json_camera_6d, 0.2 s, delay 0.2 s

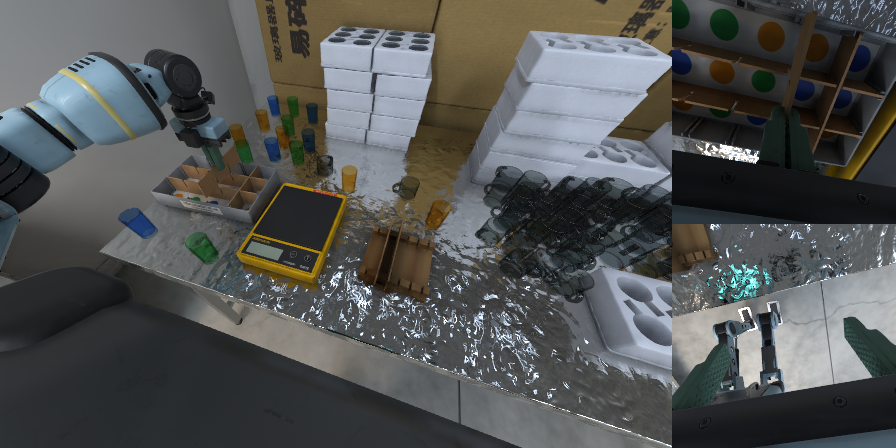R 303 70 134, 0 62 79, 95 24 -19, 110. L -309 -156 589, -1 62 78, 97 20 -15, 2. Base. Head 18 52. Camera 472, 0 -62 -79
{"right": {"position": [0.303, 0.070, 0.134], "rotation": [0.306, -0.748, 0.588, 0.952, 0.241, -0.189], "gripper": 0.110}, "left": {"position": [-0.309, -0.156, 0.589], "rotation": [0.250, -0.756, 0.605, 0.968, 0.200, -0.150], "gripper": 0.002}, "base": [0.000, 0.000, 0.000], "head": [0.310, 0.904]}

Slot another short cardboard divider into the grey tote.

{"right": {"position": [0.303, 0.070, 0.134], "rotation": [0.306, -0.748, 0.588, 0.952, 0.241, -0.189], "gripper": 0.110}, "left": {"position": [-0.310, -0.145, 0.601], "rotation": [0.250, -0.758, 0.602, 0.968, 0.192, -0.159], "gripper": 0.000}, "base": [0.000, 0.000, 0.000], "head": [0.310, 0.904]}
